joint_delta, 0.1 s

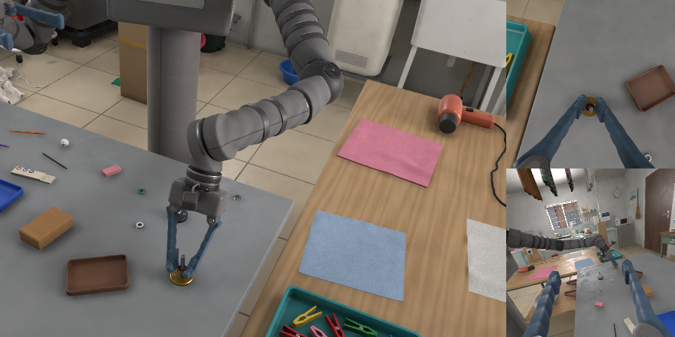R joints -16 26 39 137 -93 94 -72, 342 -238 1086, 42 91 -7, 91 -42 -3, 124. L joints 59 27 -67 76 -153 81 6, 701 147 815, 41 -12 -90, -28 -96 0, 18. Camera 1353 231 1539, -81 3 -59, -6 99 12

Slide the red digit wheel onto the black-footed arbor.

L500500500500500500500482
